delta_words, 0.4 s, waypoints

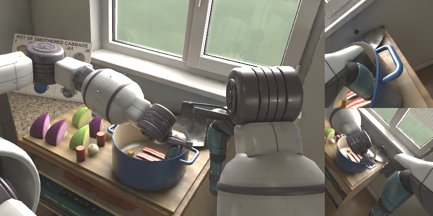R 143 377 462, 0 100 1, 11 -1 99, 119, tips 21 -14 152, 30 130 154, 6 130 154. L 84 616 730, 0 100 0, -40 0 -92, 5, tips 21 -40 153, 24 -75 155, 9 -55 89. Base. Camera 672, 4 48 88, 100 -9 0

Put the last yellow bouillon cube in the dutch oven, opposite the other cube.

R right 0t500500500i500500500m500500500 L down 16 tipaway 0 open 1t500501500i500499500m500500501 B500500500
